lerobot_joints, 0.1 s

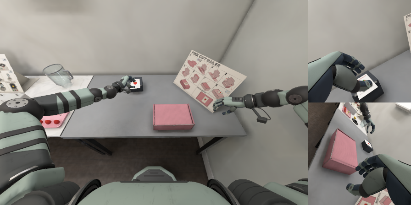R joints 111 85 78 100 62 -35 -122, 431 -352 989, 5 15 -99, 49 86 16, 35, tips 13 15 104, 18 63 105, 4 64 105, -10 64 102. L joints 101 45 56 94 -4 22 -47, 662 138 977, 43 -50 -76, -88 -4 -47, 29, tips 13 -18 105, 18 -59 105, 4 -60 106, -11 -60 102. Torso joints 726. Base. Head 0 52. Camera 129 -1 1452, 61 0 -79, 0 -100 0
{"right_j1.pos": 111.4, "right_j2.pos": 85.0, "right_j3.pos": 77.7, "right_j4.pos": 100.1, "right_j5.pos": 62.3, "right_j6.pos": -35.0, "right_j7.pos": -122.4, "right_grip.pos": 44, "right_thumb_x.pos": 12.8, "right_thumb_y.pos": 15.4, "right_thumb_z.pos": 104.1, "right_index_x.pos": 17.7, "right_index_y.pos": 63.2, "right_index_z.pos": 105.1, "right_middle_x.pos": 3.7, "right_middle_y.pos": 63.7, "right_middle_z.pos": 105.2, "right_ring_x.pos": -10.4, "right_ring_y.pos": 64.0, "right_ring_z.pos": 102.2, "left_j1.pos": 100.6, "left_j2.pos": 45.1, "left_j3.pos": 56.3, "left_j4.pos": 94.5, "left_j5.pos": -4.2, "left_j6.pos": 22.0, "left_j7.pos": -47.5, "left_grip.pos": 36, "left_thumb_x.pos": 12.9, "left_thumb_y.pos": -17.8, "left_thumb_z.pos": 104.8, "left_index_x.pos": 17.5, "left_index_y.pos": -59.1, "left_index_z.pos": 105.4, "left_middle_x.pos": 3.6, "left_middle_y.pos": -59.7, "left_middle_z.pos": 105.6, "left_ring_x.pos": -10.7, "left_ring_y.pos": -59.8, "left_ring_z.pos": 101.9, "t1.pos": 725.7, "forward.pos": 0.0, "left.pos": 0.0, "turn_left.pos": 0.0, "pan.pos": 0.0, "tilt.pos": 52.0}

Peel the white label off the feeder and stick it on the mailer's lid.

{"right_j1.pos": 112.8, "right_j2.pos": 83.8, "right_j3.pos": 77.4, "right_j4.pos": 96.1, "right_j5.pos": 66.5, "right_j6.pos": -36.1, "right_j7.pos": -129.4, "right_grip.pos": 44, "right_thumb_x.pos": 12.8, "right_thumb_y.pos": 15.1, "right_thumb_z.pos": 104.4, "right_index_x.pos": 17.7, "right_index_y.pos": 62.9, "right_index_z.pos": 105.5, "right_middle_x.pos": 3.7, "right_middle_y.pos": 63.8, "right_middle_z.pos": 105.2, "right_ring_x.pos": -10.4, "right_ring_y.pos": 64.5, "right_ring_z.pos": 102.2, "left_j1.pos": 99.0, "left_j2.pos": 43.9, "left_j3.pos": 55.9, "left_j4.pos": 94.3, "left_j5.pos": -8.0, "left_j6.pos": 29.1, "left_j7.pos": -49.9, "left_grip.pos": 33, "left_thumb_x.pos": 12.9, "left_thumb_y.pos": -19.1, "left_thumb_z.pos": 104.7, "left_index_x.pos": 17.6, "left_index_y.pos": -58.2, "left_index_z.pos": 105.4, "left_middle_x.pos": 3.6, "left_middle_y.pos": -58.2, "left_middle_z.pos": 105.2, "left_ring_x.pos": -10.7, "left_ring_y.pos": -60.0, "left_ring_z.pos": 101.9, "t1.pos": 725.7, "forward.pos": 0.0, "left.pos": 0.1, "turn_left.pos": 0.0, "pan.pos": 0.0, "tilt.pos": 52.0}
